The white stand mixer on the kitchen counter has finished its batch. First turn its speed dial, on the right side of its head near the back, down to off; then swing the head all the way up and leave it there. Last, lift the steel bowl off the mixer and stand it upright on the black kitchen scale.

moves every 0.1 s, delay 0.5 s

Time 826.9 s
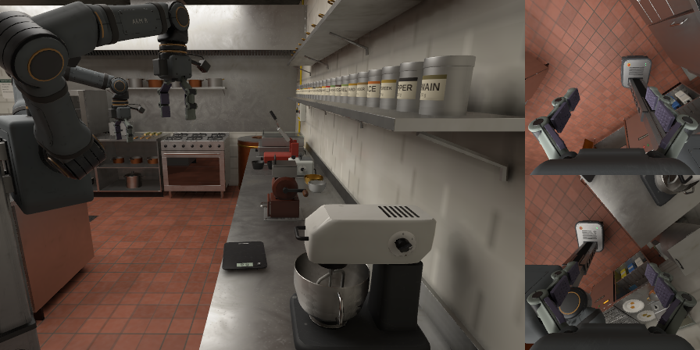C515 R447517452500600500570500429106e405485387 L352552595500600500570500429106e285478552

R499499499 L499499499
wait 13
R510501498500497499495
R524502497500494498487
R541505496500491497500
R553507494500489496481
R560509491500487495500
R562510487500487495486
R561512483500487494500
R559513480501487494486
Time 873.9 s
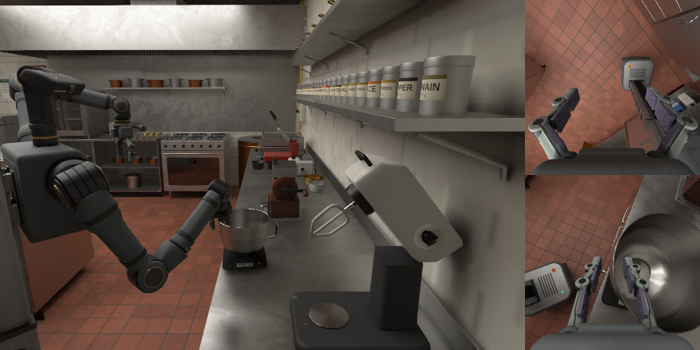C515 R459620536489577563594486532038e422623449 L352572595500600500570500429106e284498552

R500487493
hold
hold
hold
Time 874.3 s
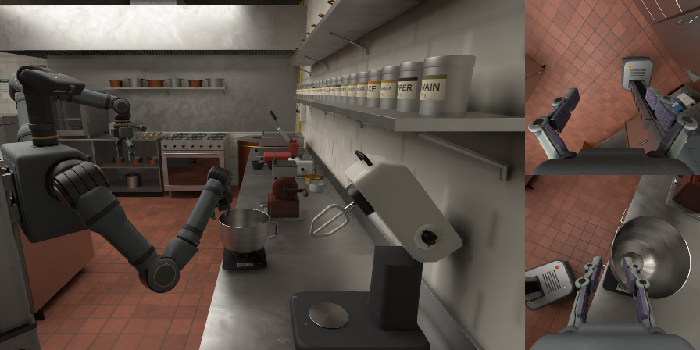C515 R461607528489577563594486533038e433617441 L352572595500600500570500429106e284498552

hold
hold
hold
hold
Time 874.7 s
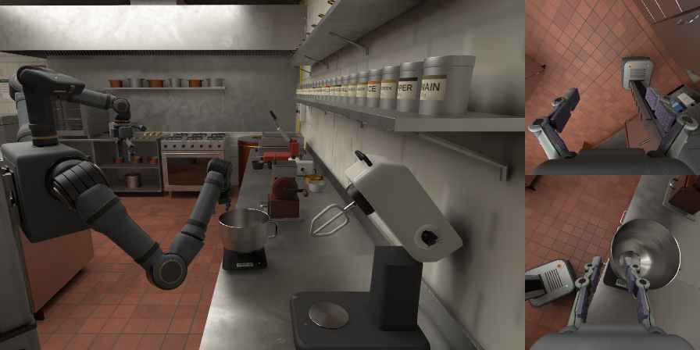C515 R461602525489577563594487533038e436615440 L352572595500600500570500429106e285498552

hold
hold
hold
hold
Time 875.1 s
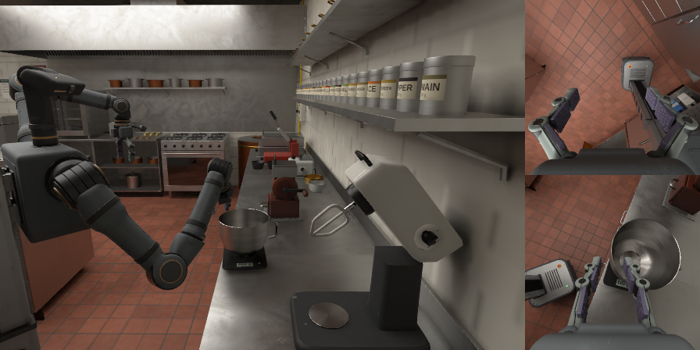C515 R461602525489577563594487533038e436615440 L352572595500600500570500429106e285498552

hold
hold
hold
hold
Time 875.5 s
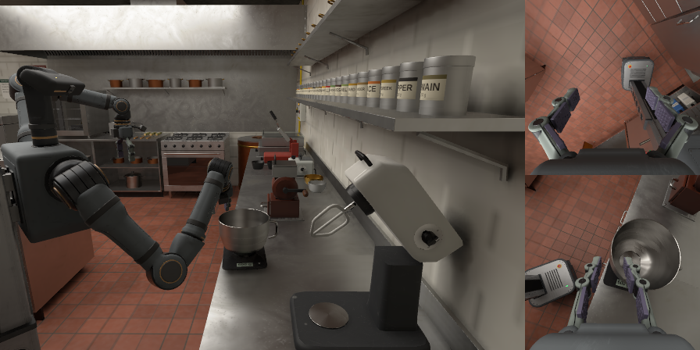C515 R461602525489577563594487533038e436615440 L352572595500600500570500429106e285498552

done
